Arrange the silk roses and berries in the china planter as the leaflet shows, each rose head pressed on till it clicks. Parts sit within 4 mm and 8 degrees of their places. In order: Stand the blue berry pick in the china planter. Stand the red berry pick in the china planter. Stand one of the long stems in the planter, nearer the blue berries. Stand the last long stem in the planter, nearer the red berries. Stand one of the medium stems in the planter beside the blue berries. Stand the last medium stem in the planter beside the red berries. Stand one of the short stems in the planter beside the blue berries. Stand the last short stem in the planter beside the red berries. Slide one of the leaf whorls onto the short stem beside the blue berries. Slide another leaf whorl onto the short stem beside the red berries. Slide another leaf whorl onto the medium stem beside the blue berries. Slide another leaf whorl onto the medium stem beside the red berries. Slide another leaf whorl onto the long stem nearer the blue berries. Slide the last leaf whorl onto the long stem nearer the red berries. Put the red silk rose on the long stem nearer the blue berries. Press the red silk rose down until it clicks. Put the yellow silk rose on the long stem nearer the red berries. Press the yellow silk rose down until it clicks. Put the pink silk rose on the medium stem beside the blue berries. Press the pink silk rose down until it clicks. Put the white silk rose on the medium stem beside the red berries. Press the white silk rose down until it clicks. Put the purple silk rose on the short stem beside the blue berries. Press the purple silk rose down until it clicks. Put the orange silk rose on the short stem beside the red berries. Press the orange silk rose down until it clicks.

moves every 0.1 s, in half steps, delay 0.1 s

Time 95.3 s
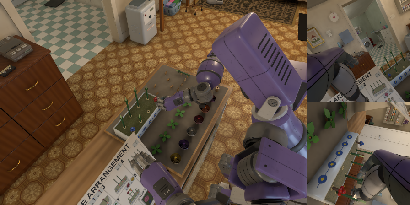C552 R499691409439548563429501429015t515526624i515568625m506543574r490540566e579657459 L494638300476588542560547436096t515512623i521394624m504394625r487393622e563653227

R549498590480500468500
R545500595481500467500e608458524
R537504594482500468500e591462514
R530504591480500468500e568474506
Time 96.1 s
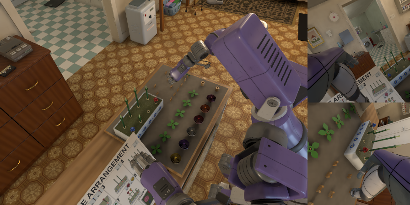C552 R516694447471586543433513427015t515526624i515568625m506543574r490540566e614645468 L494638300476588542560547436096t515512623i521394624m504394625r487393622e563654227

R515514597481500467500
R514516596481500467500
R513516598480498465500e449496497
R513518598481500467500e434496493
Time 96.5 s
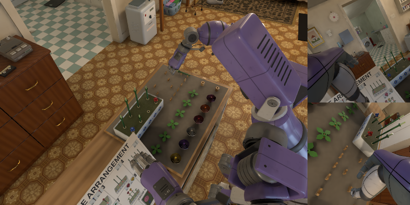C552 R520698467492595529437518425015t515526624i515568625m506543574r490540566e611645468 L494638300476588542560547436096t515512623i521394624m504394625r487393622e563654227

R512520597482500468500e420504488
R511536578484500474500e422514484
R507550559489500481500
R504558534496500488500
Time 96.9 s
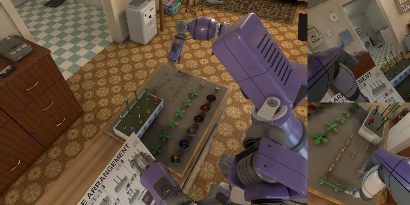C552 R523704484512598515441519421015t515526624i515568625m506543574r490540566e595646466 L494638300476588542560547436096t515512623i521394624m504394625r487393622e563654227

R502554513
R501530504
R501510502
hold
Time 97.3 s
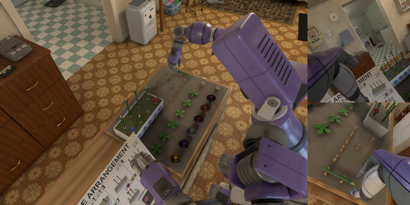C552 R524712487515598514442521421015t515526624i515568625m506543574r490540566e589651464 L494638300476588542560547436096t515512623i521394624m504394625r487393622e563653227

hold
R500514500t500503500i500498500
R499526498t500506500i500496500
R499528498
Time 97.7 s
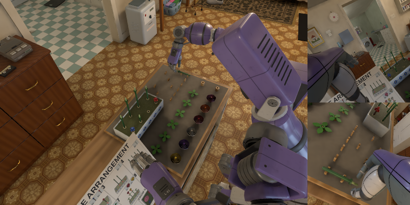C552 R524714487515598515442521421013t515527624i515567625m506543574r490540566e589652464 L494638300476588542560547436096t515512623i521394624m504394625r487393622e563653227

R500518500t500505500i500496500
R500510500t500504500i500496500
R500504500t500504500i500496500
Rt500504500i501496500
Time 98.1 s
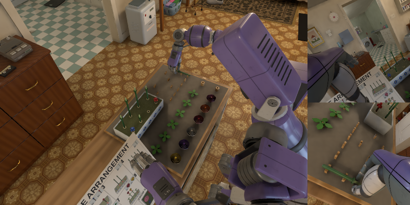C552 R524718487515598515442521421005t515533624i515563625m506543574r490540566e588654464 L494638300476588542560547436096t515512623i521394624m504394625r487393622e563653227

Rt500505500i501496500
Rt500505500i501496500
Rt500505500i500496500
Rt500505500i500496500
